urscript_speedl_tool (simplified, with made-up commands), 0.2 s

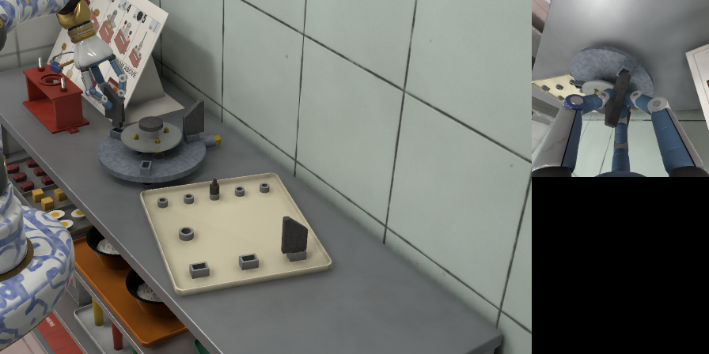R -309 918 1783, 41 87 -27, 54 1 84, 6, tips 0 -17 147, 6 5 144, -6 5 144. Base. Camera 1040, 2 53 85, 100 -4 0

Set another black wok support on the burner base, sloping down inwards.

speedl(in_tool([0.015, 0.007, 0.025, 0.02, -0.02, 0.06]), a=5)
rq_move(242)
set_thumb([0.000, 0.000, 0.000])
set_index([0.000, 0.000, 0.000])
set_middle([0.000, 0.000, 0.000])
set_base([0.000, 0.000, 0.00])
